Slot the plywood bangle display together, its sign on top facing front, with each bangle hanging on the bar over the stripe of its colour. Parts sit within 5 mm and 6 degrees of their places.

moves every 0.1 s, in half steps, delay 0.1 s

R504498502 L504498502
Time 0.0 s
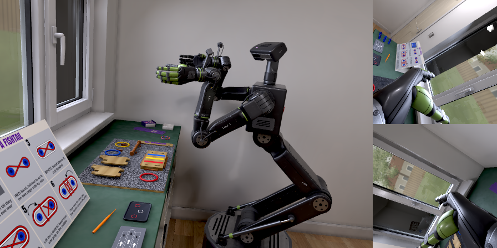C514 R508504643441487421420518557096t515488623i521606624m504606625r487607622l472604602e557559721 L479519563403494525526487596096t515512623i521394624m504394625r487393622l472396602e528595576

R504492502 L504492502
R504480502e500482500 L502478501e500482500
R502464501e500466500 L502462501e503466499
R504450502e500454500 L504450502e500454500
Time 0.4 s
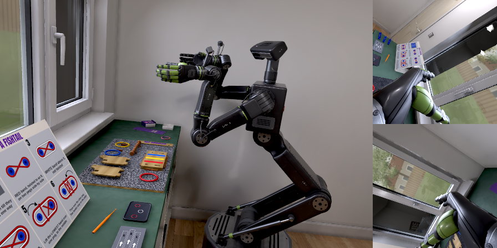C514 R508499643440487421420518557096t515488623i521606624m504606625r487607622l472604602e557555720 L479514563403494525526486596096t515512623i521394624m504394625r487393622l472396602e528590576

R504446502e498450499 L504446502e495448502
R504448502e498452499 L504448502e495450502
R504454502e500458500 L504454502e498458499
R504458502e500462500 L504458502e500462500
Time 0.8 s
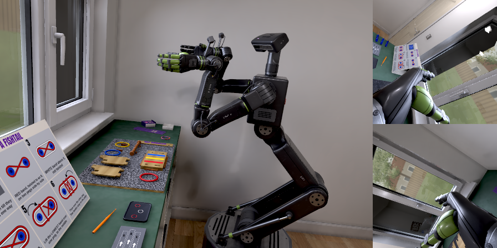C514 R508489643440487421420518557096t515488623i521606624m504606625r487607622l472604602e556544720 L479504563403494525526486596096t515512623i521394624m504394625r487393622l472396602e527580576

R504466502e502468501 L503466503e506470500
Re503482503 L503480503e511486500
R502496501
hold
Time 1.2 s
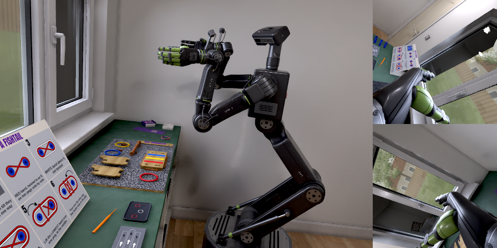C514 R508485643440487421420518557096t515488623i521606624m504606625r487607622l472604602e557540721 L479499563403494525526486596096t515512623i521394624m504394625r487393622l472396602e528576576

hold
hold
hold
B501503502
B502508506
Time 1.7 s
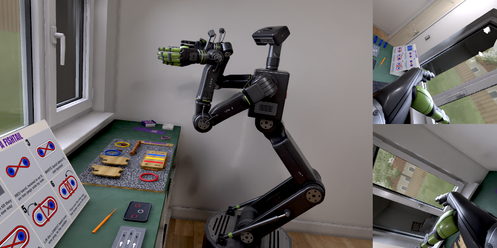C514 R508484643441487421420518557096t515488623i521606624m504606625r487607622l472604602e556540720 L479499563403494525526486596096t515512623i521394624m504394625r487393622l472396602e528576575

B504515511
B505522516
B507529521
R501498494 B508536525
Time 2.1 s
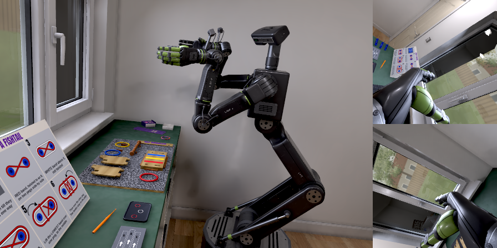C514 R503484633444486419418518554096t515488623i521606624m504606625r487607622l472604602e547540709 L478499552402494521522487597096t515512623i521394624m504394625r487393622l472396602e526576563

B509542530
B510546534
B512551537
B512555539
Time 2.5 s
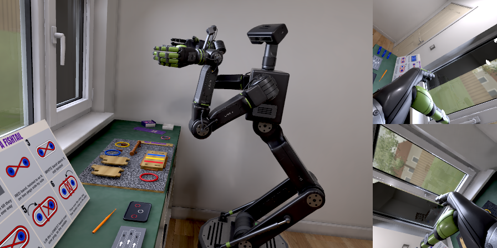C514 R494484605452487414413518546096t515488623i521606624m504606625r487607622l472604602e530540684 L476499522401494512513487598096t515512623i521394624m504394625r487393622l472396602e523576537

L500500496 B512558542
B513561544
B514564546
B513565547
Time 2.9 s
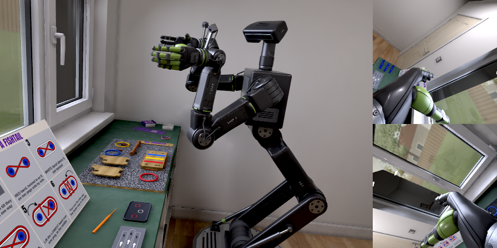C514 R486484571461487409408518536096t515488623i521606624m504606625r487607622l472604602e515540658 L478499487400494501502487599096t515512623i521394624m504394625r487393622l472396602e523576510

B513565547
B514565547
B514564546
B513563545
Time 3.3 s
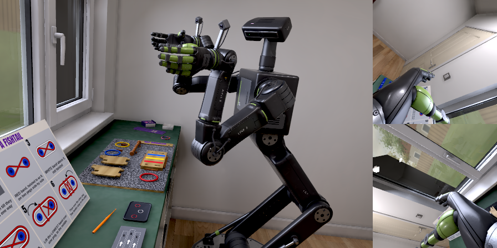C514 R482484521477487404404518521096t515488623i521606624m504606625r487607622l472604602e495540606 L487499437401494485486486598096t515512623i521394624m504394625r487393622l472396602e529576463

B513560543
B512557542
B511552538
B511548535
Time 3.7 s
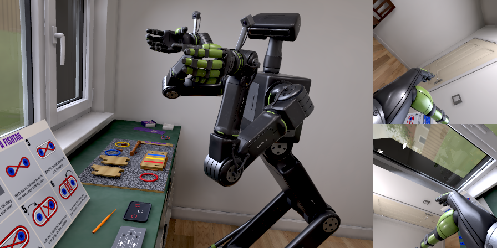C514 R484484485488487402402518510096t515488623i521606624m504606625r487607622l472604602e488540577 L499500402404494474475486596096t515512623i521394624m504394625r487393622l472396602e536576437

B510543531
B508538528
B507532523
B506526518
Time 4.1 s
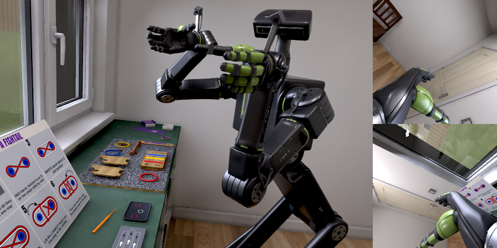C514 R490484453498487401402518499096t515488623i521606624m504606625r487607622l472604602e484540543 L513500371407494464465486593096t515512623i521394624m504394625r487393622l472396602e547575409

B505518513
B503511509
B501505504
hold
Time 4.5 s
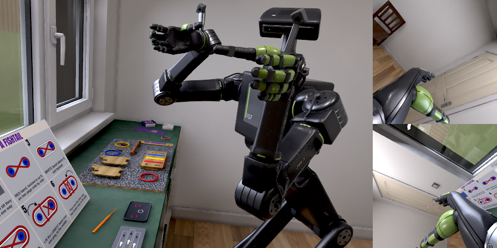C514 R492484443502487401402518496096t515488623i521606624m504606625r487607622l472604602e483540535 L519500362408494460462486591096t515512623i521394624m504394625r487393622l472396602e550575402

hold
hold
hold
E499500
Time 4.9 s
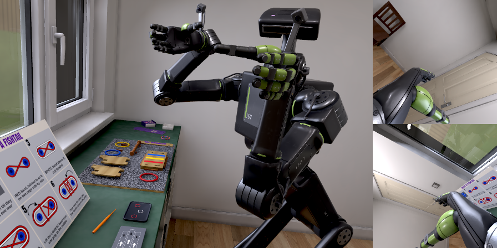C514 R492484443502487401402518496096t515488623i521606624m504606625r487607622l472604602e484540534 L519499362408494460461487591096t515512623i521394624m504394625r487393622l472396602e550576402

E485501
E458502
E424503
E393503
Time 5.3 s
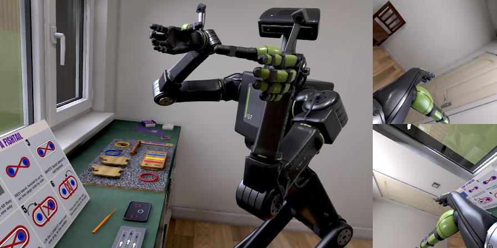C514 R493484443502487401402518496096t515488623i521606624m504606625r487607622l472604602e484540534 L519500362408494460461486591096t515512623i521394624m504394625r487393622l472396602e550576402

R501498504 E372504
E365505
E373505
E396504
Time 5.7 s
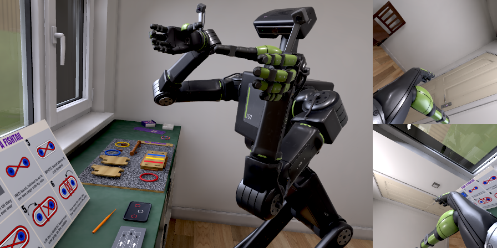C514 R492484443502487401402518496096t515488623i521606624m504606625r487607622l472604602e484540534 L519500362408494460461486591096t515512623i521394624m504394625r487393622l472396602e550576402

E431502
hold
hold
hold
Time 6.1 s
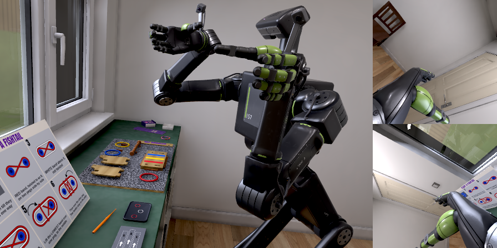C514 R492484443502487401402518496096t515488623i521606624m504606625r487607622l472604602e484540534 L519500362408494460461486591096t515512623i521394624m504394625r487393622l472396602e550576402

hold
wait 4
Ri501500500r500489501l500498501
Ri502500500m501500500r500458494l502476507
Ri502500500m502500500r502437467l506446496
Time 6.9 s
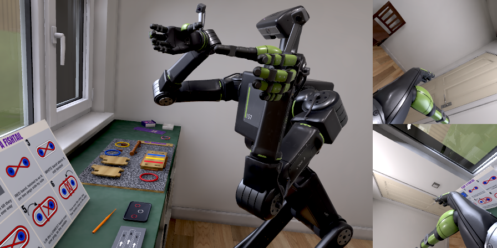C514 R492484443502487401402518496096t515488623i522605624m504606625r487599622l472602603e484540534 L519500362408494460461486591096t515512623i521394624m504394625r487393622l472396602e550576402

Rm502500500r503450448l507439468
Rl505462455
Rl501489465
Rl500500486
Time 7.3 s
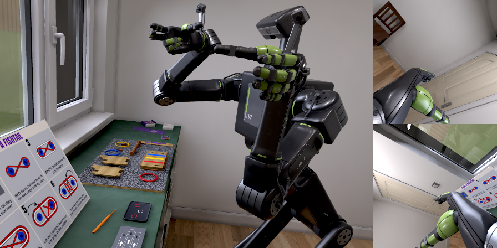C514 R492484443502487401402518496096t515488623i523606624m506606625r490540572l479537570e484540534 L519500362408494460461486591096t515512623i521394624m504394625r487393622l472396602e550576402

Rt500501500i500498501m500499500r500501495l500501494
R499500512496506502500t500503501i500496501m500498500
R493502525492516501500t500508503i500494502m500496501r500500496l501501497
R487508541486528502500t500502501i501500500m500498500r500500499l500501499 L502496504
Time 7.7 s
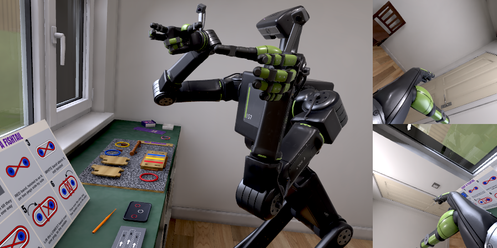C514 R492485444499485401402517499096t515490624i523602625m506605625r490540567l479539560e484541534 L519500362408494460461486591096t515512623i521394624m504394625r487393622l472396602e550576402

R482512556481538504500e507538495
R476518568477544504500e511548491
R470524571476546501500e510542501
R466530571476546497500e514550498
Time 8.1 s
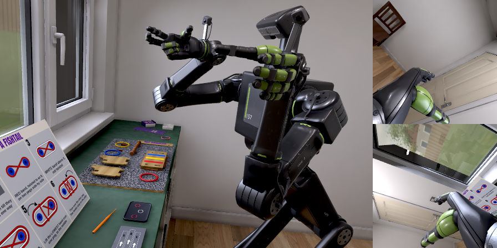C514 R486488457472471409404517524096t515491624i524601626m506603625r490540566l478539559e485549534 L519499362408494460461486591096t515512623i521394624m504394625r487393622l472396602e550576402

R462534568478544496500e521562492
R456544566481544492500e532580487
R451550563483542490500e544590485
R447556562483538488500e549590491
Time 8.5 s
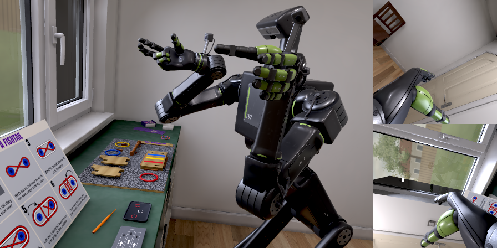C514 R476496471443460428418527550096t515491624i524601626m506603625r490540566l478539559e492565532 L519499362408494460461486591096t515512623i521394624m504394625r487393622l472396602e550575402

R443562560486536484500e544576501
R442564554488532483500e544566501
R440566550490530481500
R440568548490526479500
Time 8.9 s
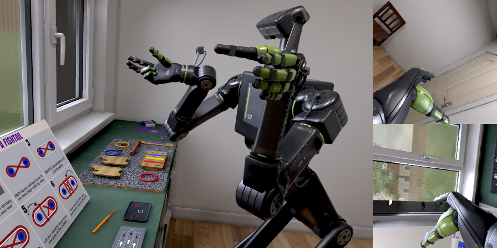C514 R462510484423462449436541565096t515491624i524601626m506603625r490540566l478539559e501580533 L519499362408494460461486591096t515512623i521394624m504394625r487393622l472396602e550576402

R441570546493522477500
R441572542495518477500e518522522
R441572538495516475500e512516519
R444572536497516473500e510514515
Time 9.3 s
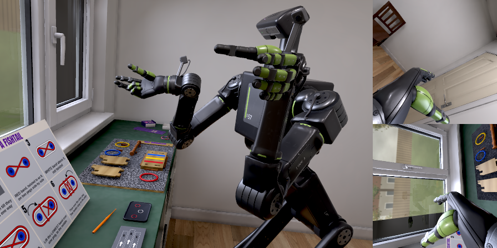C514 R448526494411474463455554571096t515491624i524601626m506603625r490540566l478539559e505585538 L519499362408494460461486591096t515512623i521394624m504394625r487393622l472396602e550575402

R444574534499514472500e511512511
R444576532501510470500e509510511
R446578532502508468500e505506511
R448580530504506464500e501504508
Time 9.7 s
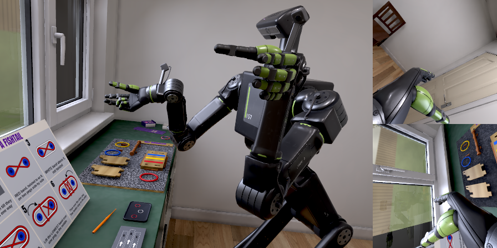C514 R435543501404494472474562575096t515491624i524601626m506603625r490540566l478539559e507587540 L519499362408494460461486591096t515512623i521394624m504394625r487393622l472396602e550576402

R450580529506504462500e499500506
R454580529508500461500e495496506 L502498502
R458582530511498459500e493492505
R465582528513498457500e489490505
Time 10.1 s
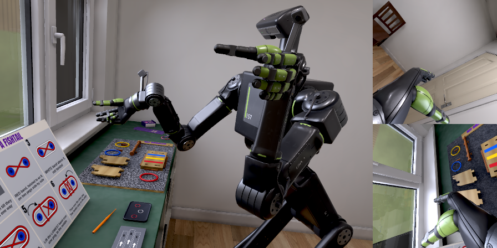C514 R425560506405518474491563578096t515491624i524601626m506603625r490540566l478539559e506587541 L519499362408494460461486591096t515512623i521394624m504394625r487393622l472396602e550575402

R471576527515496457500e486486502
R479574526517494456500e482482502
R487572525517492454500
R494566521519490454500
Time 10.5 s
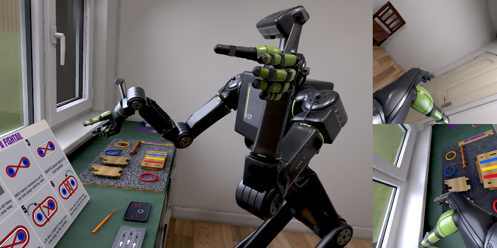C514 R418581512420554476510552585096t515491624i524601626m506603625r490540566l478539559e503584542 L519499362408494460461486591096t515512623i521394624m504394625r487393622l472396602e550576402

R500558518519488456500
R506552517521488458500
R510552517523486456500
R514550516525486457500
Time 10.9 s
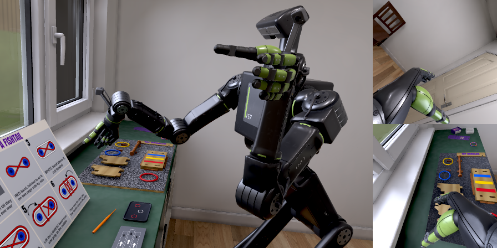C514 R419594516441578479516536592096t515491624i524601626m506603625r490540566l478539559e500580541 L519499362408494460461486591096t515512623i521394624m504394625r487393622l472396602e550576402

R521548514525486457500e494486463
R523542513525486459500e507496436
R527540511523486458500e509494435
R523532509520488466500e505490454
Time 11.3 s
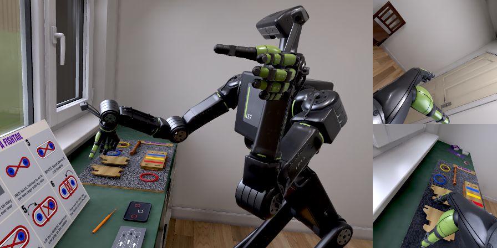C514 R424607519475597492513511599096t515491624i524601626m506603625r490540566l478539559e499577531 L519499362408494460461486591096t515512623i521394624m504394625r487393622l472396602e550576402

R515522506515492477500e499488474
R509512505507494489500e497494488
R504502504502498496500
R502498502
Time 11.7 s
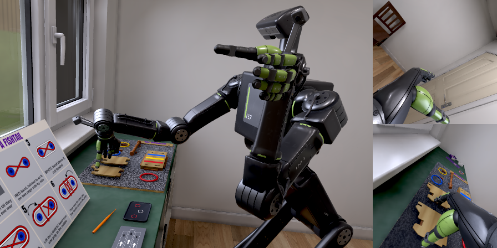C514 R428611521491600500508500600096t515491624i524601626m506603625r490540566l478539559e499576527 L519499362408494460461486591096t515512623i521394624m504394625r487393622l472396602e550575402

hold
R502498500500500500500
hold
R500500502
R498516500
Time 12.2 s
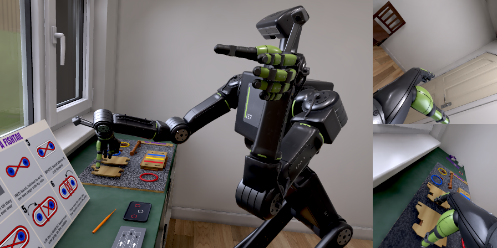C514 R428612521491600501508500600096t515491624i524601626m506603625r490540566l478539559e499576527 L519499362408494460461486591096t515512623i521394624m504394625r487393622l472396602e550576402

R496530498
R498530498
R500524500
R502522502
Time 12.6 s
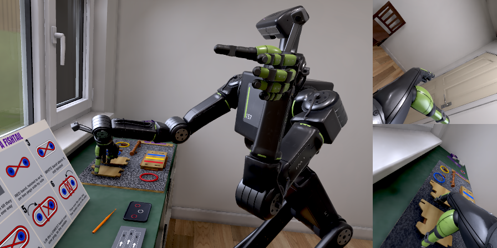C514 R427617520491600501508500600096t515491624i524601626m506603625r490540566l478539559e499575526 L519499362408494460461486591096t515512623i521394624m504394625r487393622l472396602e550576402

R502518502
R502510502
hold
hold
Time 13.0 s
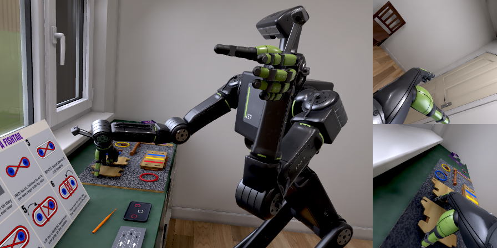C514 R427621520491600501508500600096t515491624i524601626m506603625r490540566l478539559e500576526 L519499362408494460461486591096t515512623i521394624m504394625r487393622l472396602e550576402

Rt500507501i500496500m500493500
Rt500512501i500491500m500488500
Rt500511500m500489500
Rt500501500i500499499m500495500
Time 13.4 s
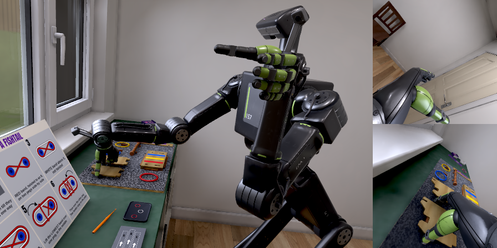C514 R427621520491600501508500600081t515498625i524595626m506595625r490540566l478539559e500576526 L519499362408494460461486591096t515512623i521394624m504394625r487393622l472396602e550576402

Rt500502501i500503500r500500499
Rt500518503i499496502m500491500r500500497l501500498
Rt501534501i499487502m500484498
Rt501535500i499486502m500482498r500500497l501500497
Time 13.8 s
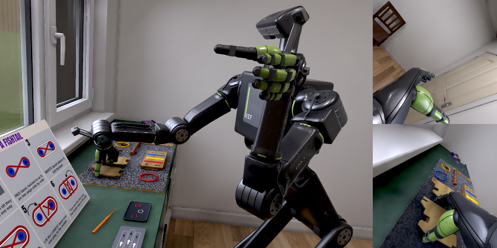C514 R427621520491600501508500600079t515500626i524595627m506594625r490540564l479539558e500576526 L519499362408494460461486591096t515512623i521394624m504394625r487393622l472396602e550576402

R502494500i499486501m500480498r500500497
R502484500t501533499i499486501r500500497l501500498
R502472500r500500497l500500498
R500464502r500500497l500500498
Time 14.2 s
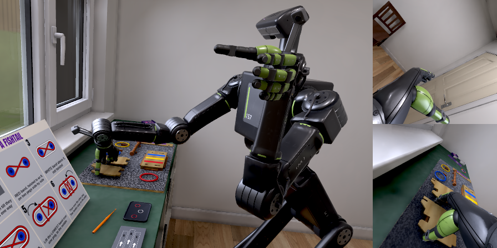C514 R427618520491600501508500600078t516501626i523595627m506594625r490540561l479540555e500576526 L519499362408494460461486591096t515512623i521394624m504394625r487393622l472396602e550576402

R500460502
R502460502t500533499r500501497l500501498
R502464502
R502480502
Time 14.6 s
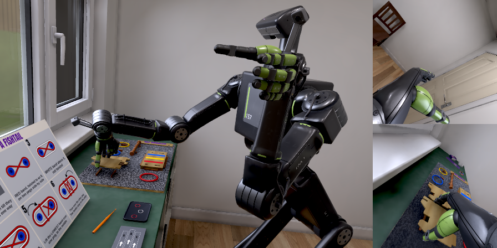C514 R427610520491600501508500600078t515501626i523595627m506594625r491541557l479540553e499574526 L519499362408494460461486591096t515512623i521394624m504394625r487393622l472396602e550576402

R502492500r499501499l500501498
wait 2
R502498502r500502499
hold
R497496506496496504500
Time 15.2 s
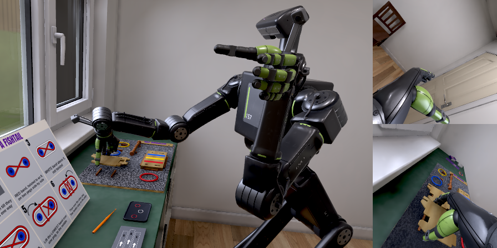C514 R427610520491600501508500600078t515501626i523595627m506594625r490543556l478541551e498574526 L519499362408494460461486591096t515512623i521394624m504394625r487393622l472396602e550576402

R489494509491486509500
R482494514486476515500
R476490519482466520500
R477488524479462522500
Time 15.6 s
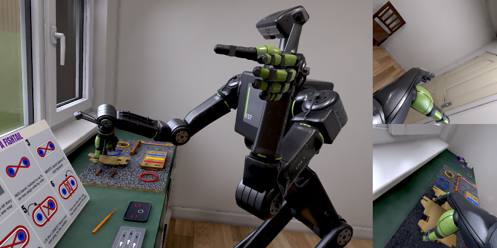C514 R422608522482598489490510599078t515501626i523595627m506594625r490543556l478541551e502581533 L519499362408494460461486591096t515512623i521394624m504394625r487393622l472396602e550576402

R483484526479462522500
R495482528479462522500
R507480529477462522500e539542569
R522478533477462522500
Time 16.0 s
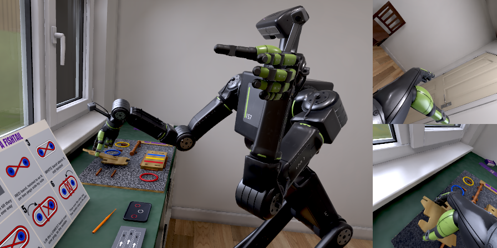C514 R420605527473590467460521589078t515501626i523595627m506594625r490543556l478541551e509590546 L519499362408494460461487591096t515512623i521394624m504394625r487393622l472396602e550576402

R536476534479462524500
R551474534479462524500
R563472533479462522500
R573470528479464522500
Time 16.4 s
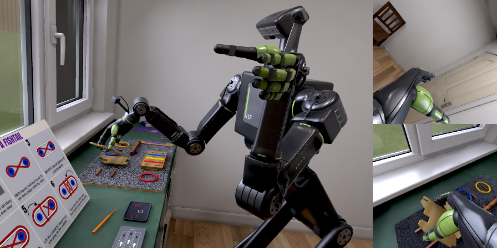C514 R430599533471578445433524570078t515501626i523595627m506594625r490543556l478541551e524599561 L519499362408494460461487591096t515512623i521394624m504394625r487393622l472396602e550576402

R580472523481464522500
R582474519481464522500
R585478512479464522500
R586482502479464524500
